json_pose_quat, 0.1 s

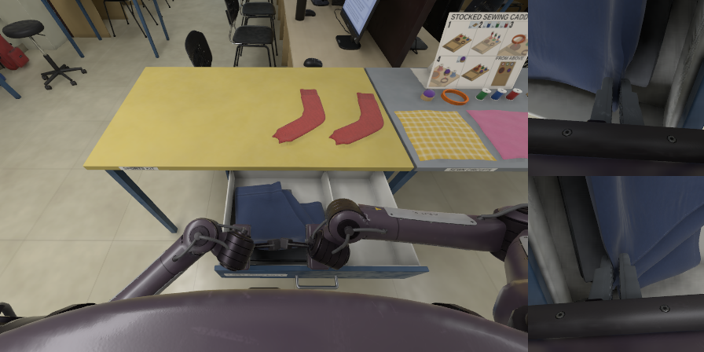R 319 -140 91, 33 0 -94, 94 -1 33, 7. L 318 60 92, 34 0 -94, -94 1 -34, 7. Base. Head 0 55. Camera 126 0 739, 57 0 -82, 0 -100 0
{"right": {"position": [0.319, -0.140, 0.091], "rotation": [0.120, 0.700, 0.694, 0.118], "gripper": 0.007}, "left": {"position": [0.318, 0.060, 0.092], "rotation": [0.123, -0.693, 0.700, -0.120], "gripper": 0.007}, "base": [0.000, 0.000, 0.000], "head": [-0.001, 0.961]}

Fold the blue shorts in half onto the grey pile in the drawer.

{"right": {"position": [0.317, -0.141, 0.083], "rotation": [0.095, 0.704, 0.697, 0.093], "gripper": 0.005}, "left": {"position": [0.316, 0.059, 0.083], "rotation": [0.098, -0.697, 0.704, -0.095], "gripper": 0.000}}
